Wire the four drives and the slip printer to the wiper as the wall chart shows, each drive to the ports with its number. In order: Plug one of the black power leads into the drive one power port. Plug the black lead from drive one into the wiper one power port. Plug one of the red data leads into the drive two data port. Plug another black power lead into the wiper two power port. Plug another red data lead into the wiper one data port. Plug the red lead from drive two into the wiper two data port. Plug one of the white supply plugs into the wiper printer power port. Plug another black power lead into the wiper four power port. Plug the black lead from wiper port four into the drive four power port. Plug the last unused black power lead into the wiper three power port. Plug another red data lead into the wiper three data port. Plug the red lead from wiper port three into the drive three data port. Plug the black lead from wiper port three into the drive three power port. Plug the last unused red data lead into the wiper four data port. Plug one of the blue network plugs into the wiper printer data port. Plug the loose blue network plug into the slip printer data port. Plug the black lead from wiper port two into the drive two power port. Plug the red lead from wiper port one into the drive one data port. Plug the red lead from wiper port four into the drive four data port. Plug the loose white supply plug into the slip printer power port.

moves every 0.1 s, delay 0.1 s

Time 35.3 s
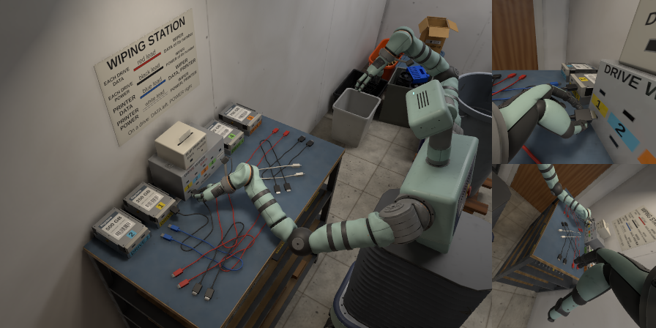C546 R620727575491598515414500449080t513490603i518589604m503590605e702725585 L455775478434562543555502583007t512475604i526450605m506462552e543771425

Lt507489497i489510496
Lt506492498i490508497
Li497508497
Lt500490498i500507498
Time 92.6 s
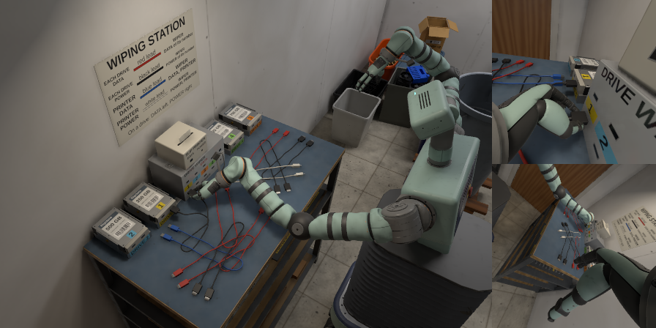C546 R621726574491598515414500449080t513490603i518589604m503590605e701725585 L451775481429559539539488591007t508474603i513447605m506462553e544767437

hold
L499502501498504501500
L501502499496508503500
L502502498495509503500
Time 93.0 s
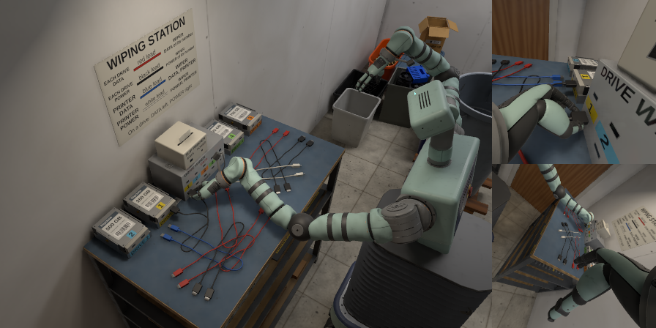C546 R620726575491598515414500449080t513490603i518589604m503590605e701725585 L451775480430559540545492589007t510474604i513447605m506462553e544769434

L503501497495508502500
L503500498497505501500
hold
hold
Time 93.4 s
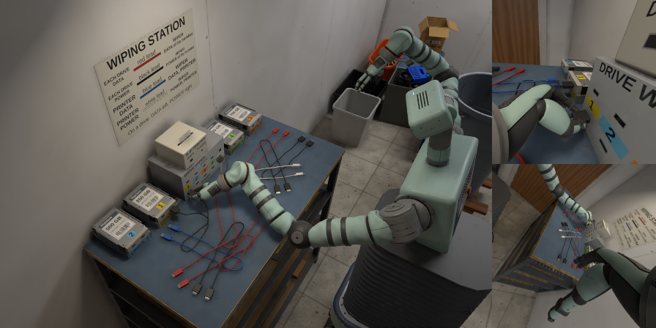C546 R620726575491598515414500449080t513490603i518589604m503590605e701725585 L452776480432559543551497586007t512475604i513447605m506462553e544770430

L501498499
hold
hold
hold
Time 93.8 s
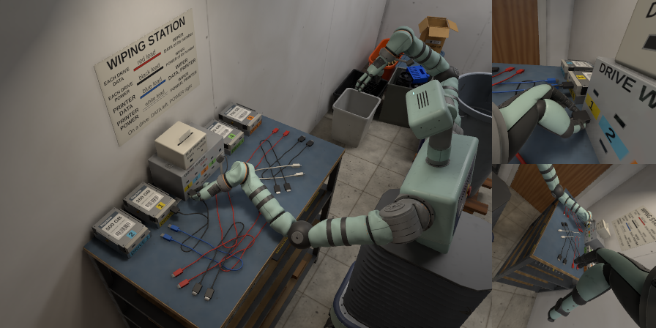C546 R620726575491598515414500449080t513490603i518589604m503590605e701725585 L452776480432559543551497586007t513475604i513447605m506462553e544770430

Lt505467484i506532483
Lt502485495i502515495
Lt500501500i500499500
Lt500501500i500499500
Lt500501500i500499500
Lt500501500i500499500
Lt500504500i500496500
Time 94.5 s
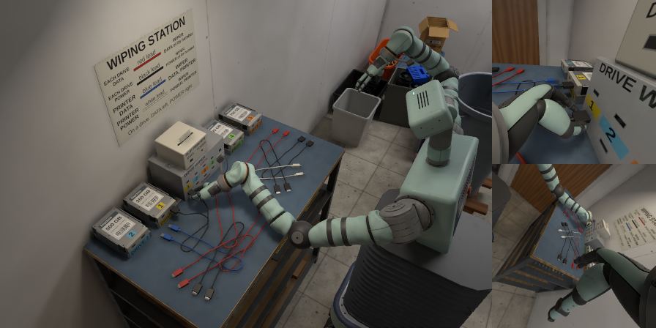C546 R620726575491598515414500449080t513490603i518589604m503590605e701725585 L452776480432560543551497586012t513477604i513444606m506462553e544770430

Lt500511500i500489500m500501504
Lt500510500m500500505
Lt500506500i500494500m500500505
Li500499500m500500505
